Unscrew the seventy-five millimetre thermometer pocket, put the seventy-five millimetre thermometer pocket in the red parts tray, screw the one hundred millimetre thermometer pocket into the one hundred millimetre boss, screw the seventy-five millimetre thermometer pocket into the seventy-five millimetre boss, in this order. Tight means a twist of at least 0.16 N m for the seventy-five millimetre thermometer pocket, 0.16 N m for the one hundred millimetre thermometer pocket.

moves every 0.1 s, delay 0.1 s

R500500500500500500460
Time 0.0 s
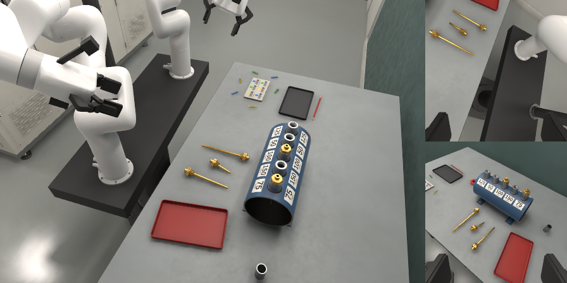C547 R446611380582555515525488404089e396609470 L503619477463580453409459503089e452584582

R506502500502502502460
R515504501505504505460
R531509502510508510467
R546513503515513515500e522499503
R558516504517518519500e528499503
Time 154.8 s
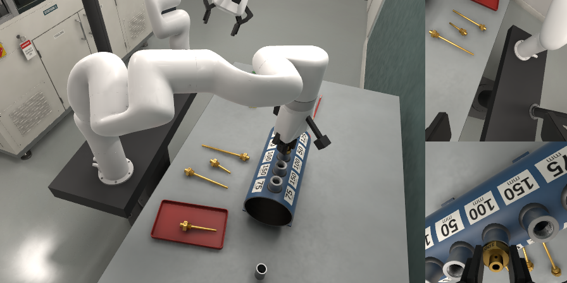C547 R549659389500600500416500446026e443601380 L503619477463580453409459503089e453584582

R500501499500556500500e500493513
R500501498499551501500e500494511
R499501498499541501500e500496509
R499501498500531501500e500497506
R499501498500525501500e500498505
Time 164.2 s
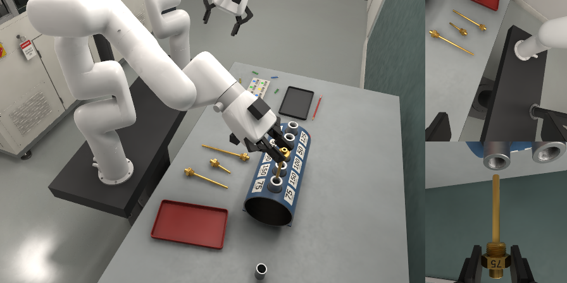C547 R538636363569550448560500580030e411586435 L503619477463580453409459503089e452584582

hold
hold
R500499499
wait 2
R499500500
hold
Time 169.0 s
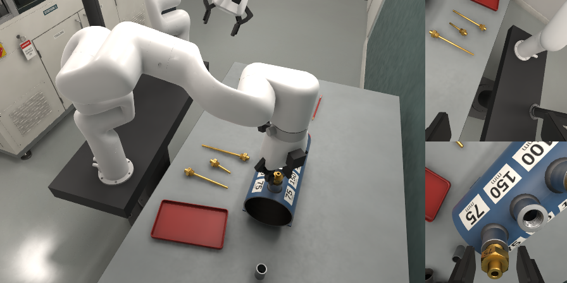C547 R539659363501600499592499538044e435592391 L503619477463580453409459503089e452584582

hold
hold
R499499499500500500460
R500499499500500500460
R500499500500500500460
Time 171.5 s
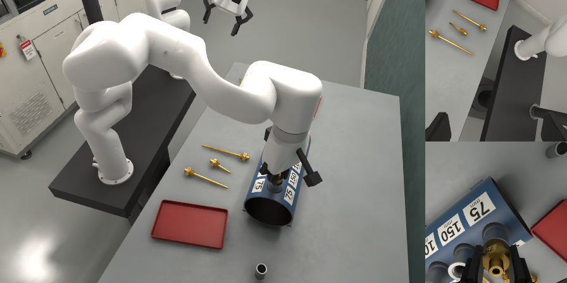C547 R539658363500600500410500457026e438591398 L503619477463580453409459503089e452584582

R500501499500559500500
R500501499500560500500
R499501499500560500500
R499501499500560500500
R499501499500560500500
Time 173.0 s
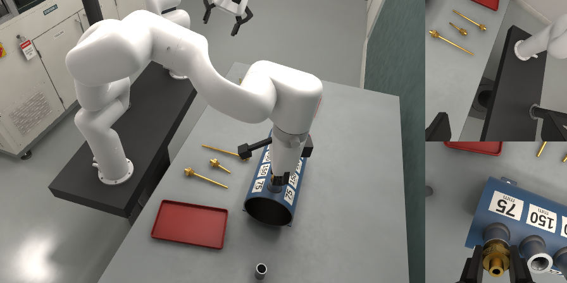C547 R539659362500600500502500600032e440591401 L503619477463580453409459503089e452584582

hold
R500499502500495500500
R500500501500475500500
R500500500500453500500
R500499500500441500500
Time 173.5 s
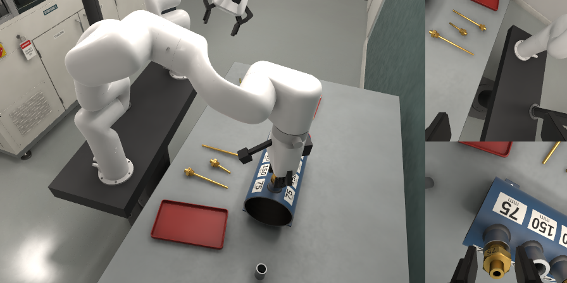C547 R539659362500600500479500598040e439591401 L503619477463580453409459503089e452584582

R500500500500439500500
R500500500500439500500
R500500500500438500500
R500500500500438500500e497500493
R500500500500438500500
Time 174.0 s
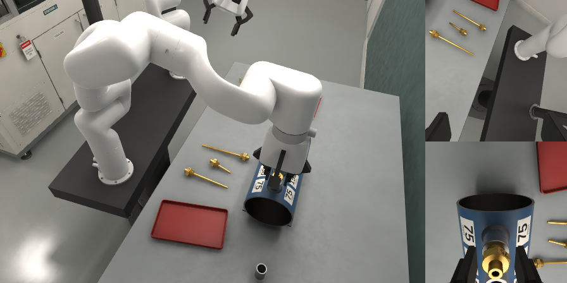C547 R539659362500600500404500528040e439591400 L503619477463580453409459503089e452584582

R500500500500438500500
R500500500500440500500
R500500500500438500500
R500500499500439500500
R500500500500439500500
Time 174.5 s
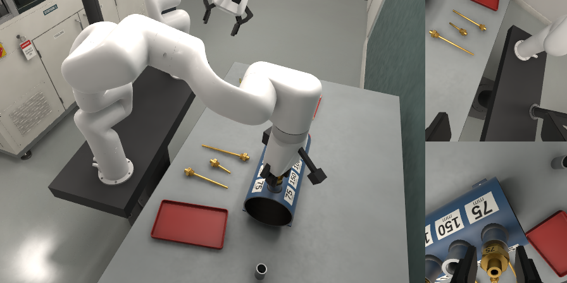C547 R539659362500600500432500427040e438591397 L503619477463580453409459503089e452584582

R500499501500439500500
R500500500500439500500
R500500500500438500500
R500500500500439500500
R500500500500438500500
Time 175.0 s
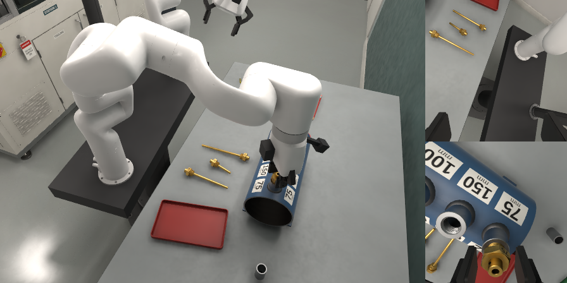C547 R539659362500600500533500406040e437591396 L503619477463580453409459503089e452584582

R500500500500439501500e499502492
R500500499500439500500e498502491
R500499499500438500500
R500500500500438500500
R501500501500439500500
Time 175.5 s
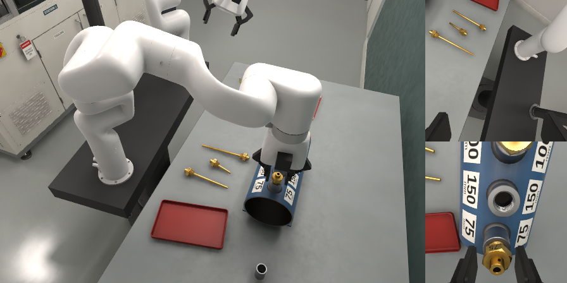C547 R539659362500600500599500486040e436592393 L503619477463580453409459503089e452584582

R500500500500443500500
R500500500500464500500
R500500500500485500500
hold
hold
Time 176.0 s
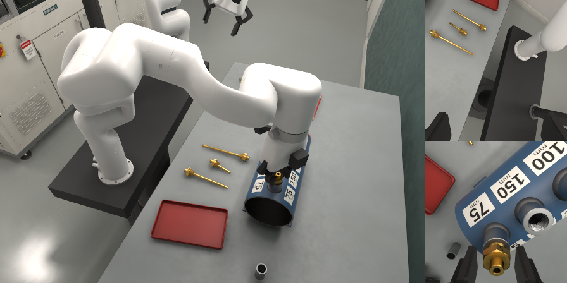C547 R539658362500600500587500550040e436592391 L503619477463580453409459503089e452584582

hold
R500500500500500500460
hold
hold
R499500500
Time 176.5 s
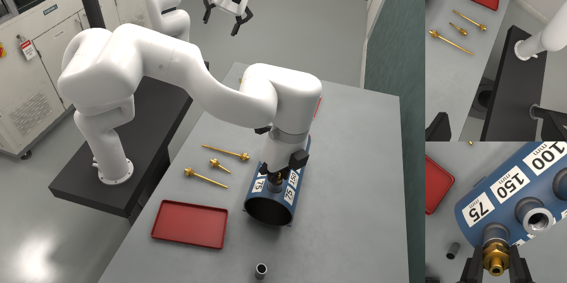C547 R539658362501600500587500550026e436593391 L503619477463580453409459503089e452584582

hold
hold
R499500500500514501500
R499500500500537501500
R499500500500554500500
R499500500500561500500
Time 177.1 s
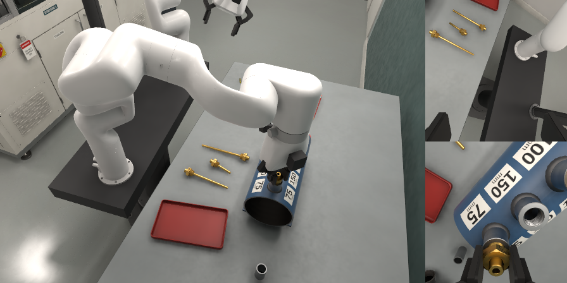C547 R539658362500600500596500529026e436592391 L503619477463580453409459503089e452584582

R499500500500562500500
R499500500500562500500
R500500500500561500500
R500500500500561500500
R500500500500561500500
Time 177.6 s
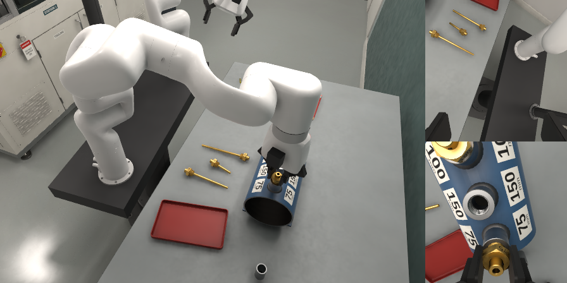C547 R539659362500600500570500429026e437592395 L503619477463580453409459503089e452584582

R500500499500561500500
R500500499500562500500e500500501
R500500499500562500500
R500500499500562500500
R500500499500562500500
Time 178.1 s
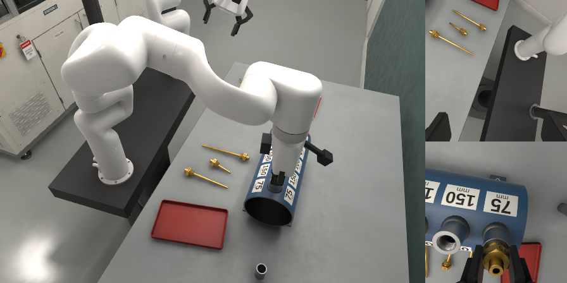C547 R539659363500600500470500405026e438591396 L503619477463580453409459503089e452584582

R500500499500561500500
R500500499500562500500
R500500499500561500500
R500500499500561500500
R499500498500562500500
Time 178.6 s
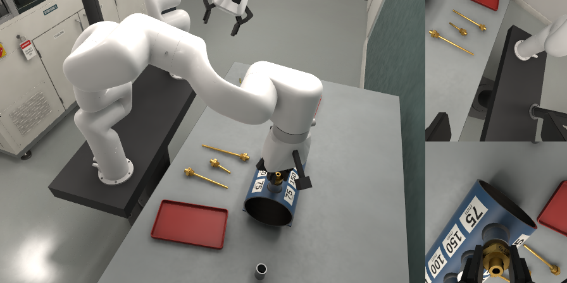C547 R539659363500600500402500483026e439591399 L503619477463580453409459503089e452584582

R499500498499563500500
R499500498499562500500
R499500499500562500500
R499500499500562500500
R499500499499562500500
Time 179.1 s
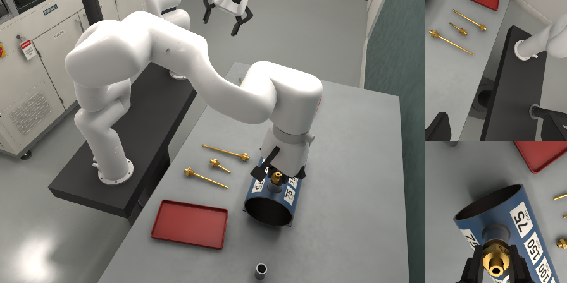C547 R539659363500600500440500580026e439591401 L503619477463580453409459503089e452584582

R499500499500549500500
R499500499500525500500
hold
hold
hold
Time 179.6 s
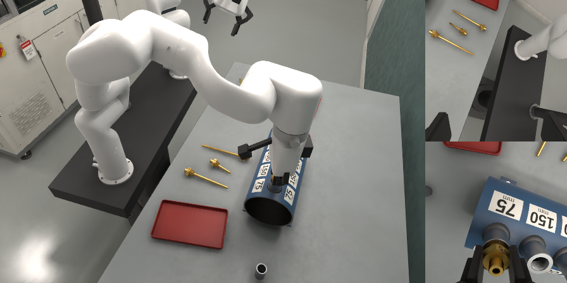C547 R539659363500600500502500600026e440591402 L503619477463580453409459503089e452584582

R499500499499500500514
hold
R499500501500499500500
R500500502
R500500501500486500500
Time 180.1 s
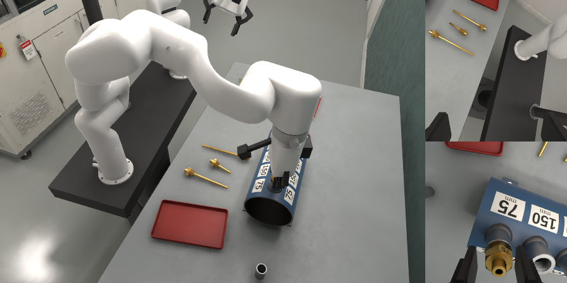C547 R539659362500600500502500600040e440591402 L503619477463580453409459503089e452584582

R500500500500464500500e498500494
R500500501500446500500
R500500500500440500500
R500500500500439500500
R500500500500438500500
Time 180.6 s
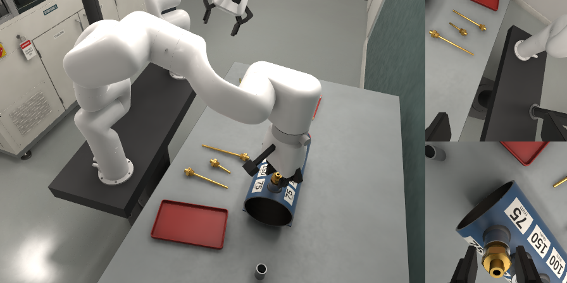C547 R539659362500600500441500581040e439591400 L503619477463580453409459503089e452584582

R500500499500439500500
R501500501500439500500
R500501500500439501500
R500501500500439501500
R500500500500438500500
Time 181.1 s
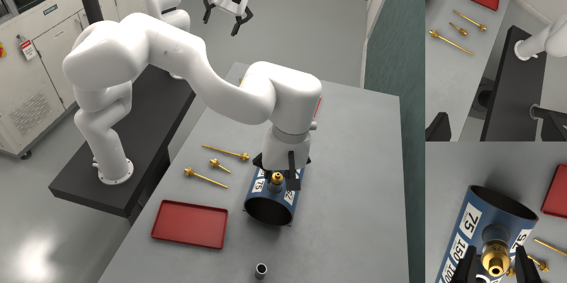C547 R539659362500600500401500485040e438591399 L503619477463580453409459503089e452584582

R500499500500438500500
R500499500500439500500
R500500500500439500500
R500501500500438500500
R500500499500439500500e497501493
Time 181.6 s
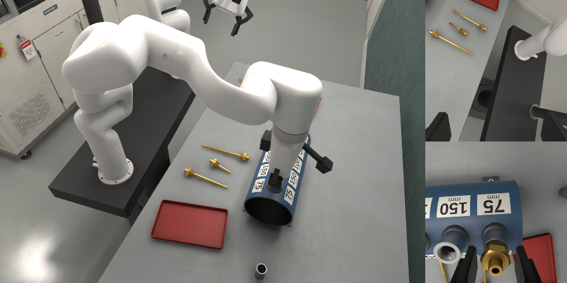C547 R539659362500600500468500405040e438591397 L503619477463580453409459503089e452584582

R500500500500438500500
R500500500500439500500
R500500501500439500500
R500501500500439501500
R499501499500438501500
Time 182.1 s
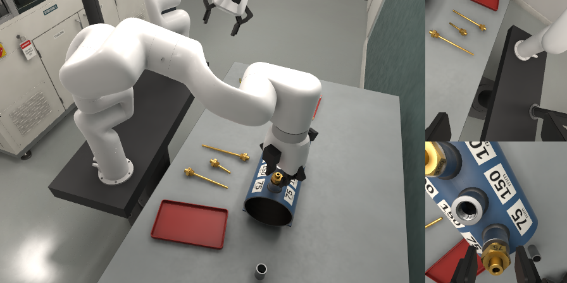C547 R539659363501600499569499428040e437592394 L503619477463580453409459503089e452584582

R500500500500438500500
R500499501500438500500
R500500500500438500500
R500500500500452501500e499503491
R500500499500475500500
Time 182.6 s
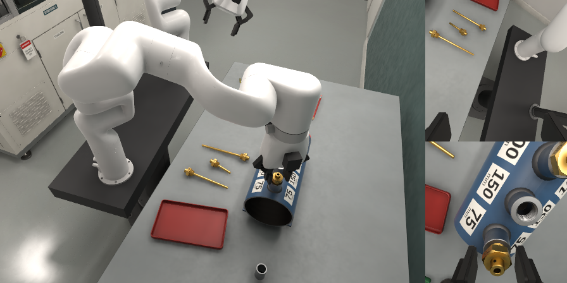C547 R539659362500600500596500529040e436592392 L503619477463580453409459503089e452584582

hold
hold
hold
R500500500
R500500500500500500460
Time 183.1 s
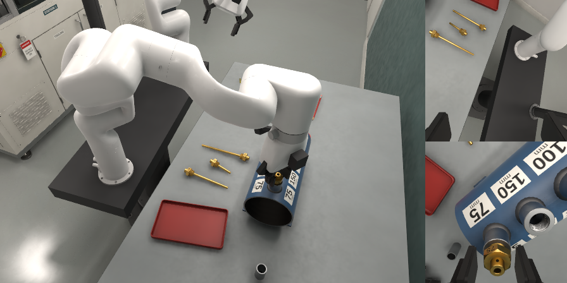C547 R539659362500600500587500549040e435593390 L503619477463580453409459503089e452584582

hold
hold
hold
R499500499500505501500
R499500499500525501500
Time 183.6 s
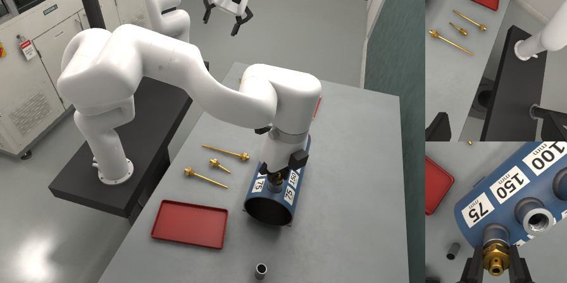C547 R539659362501600500587500549026e436593390 L503619477463580453409459503089e452584582

R499500499500547500500
R499500499500559500500
R499500499500561500500
R499500499500561500500
R499500499500562500500
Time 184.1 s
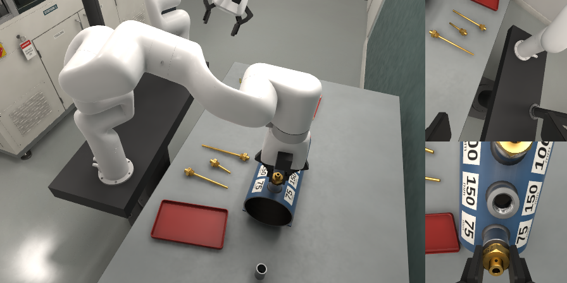C547 R539659362500600500594500465026e436592393 L503619477463580453409459503089e452584582

R499500499500561500500
R500500499500562500500
R500500499500562500500
R500500499500562500500
R500500499500561500500
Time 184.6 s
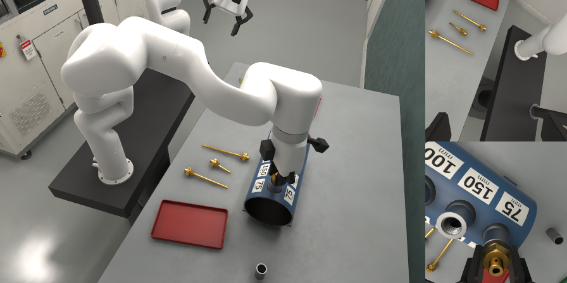C547 R539659363500600500512500401026e438592396 L503619477463580453409459503089e453584582

R500500499500561500500
R500500499500561500500
R500500499500562500500
R500500499500562500500
R499500499500562500500
